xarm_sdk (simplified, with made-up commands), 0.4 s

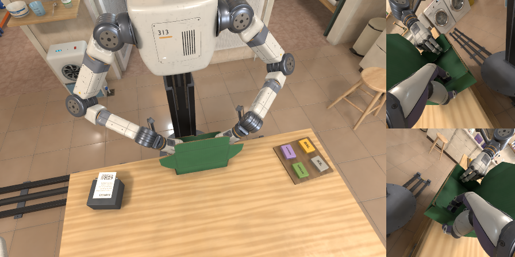R 302 -80 843, 1 0 -100, 4 100 0, 38, tips 15 19 124, 23 72 125, 6 73 125, -10 41 64, -21 40 58. L 314 140 840, 1 -1 -100, 3 100 -1, 5, tips 15 -33 124, 23 -53 125, 6 -54 123, -10 -43 54, -22 -42 50. Base. Camera 804 -64 1762, -56 8 -82, 19 98 -4
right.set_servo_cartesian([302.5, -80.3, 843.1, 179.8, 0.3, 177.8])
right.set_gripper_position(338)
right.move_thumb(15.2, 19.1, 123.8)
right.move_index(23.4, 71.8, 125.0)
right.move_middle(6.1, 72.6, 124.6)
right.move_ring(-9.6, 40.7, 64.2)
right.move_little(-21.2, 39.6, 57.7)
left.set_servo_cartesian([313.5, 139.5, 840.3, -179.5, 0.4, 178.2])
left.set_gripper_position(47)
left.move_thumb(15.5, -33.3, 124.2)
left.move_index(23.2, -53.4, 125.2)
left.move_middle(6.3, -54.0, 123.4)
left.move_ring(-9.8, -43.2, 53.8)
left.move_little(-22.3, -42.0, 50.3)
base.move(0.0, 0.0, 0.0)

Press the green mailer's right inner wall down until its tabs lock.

right.set_servo_cartesian([303.7, -86.9, 841.8, 180.0, 0.3, 177.9])
right.set_gripper_position(150)
right.move_thumb(15.3, 23.7, 123.5)
right.move_index(23.5, 65.7, 124.9)
right.move_middle(6.1, 67.7, 124.5)
right.move_ring(-9.6, 40.6, 63.6)
right.move_little(-21.0, 39.5, 57.6)
left.set_servo_cartesian([310.3, 141.9, 830.0, -179.6, -0.9, 178.2])
left.set_gripper_position(0)
left.move_thumb(15.8, -44.4, 121.1)
left.move_index(22.1, -48.1, 123.2)
left.move_middle(6.0, -51.4, 122.4)
left.move_ring(-9.8, -42.8, 56.4)
left.move_little(-21.9, -42.0, 50.5)
